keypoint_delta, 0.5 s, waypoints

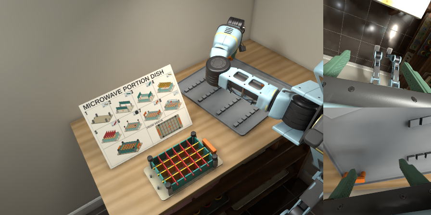R 246 803 1125, -11 99 12, -77 0 -63, 90. L 398 658 48, 0 100 0, -59 0 81, 110. Base. Camera 905, -9 70 71, 99 13 0

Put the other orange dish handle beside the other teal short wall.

R529523599517498495492499532 L500500500500500500500500500 B500500500
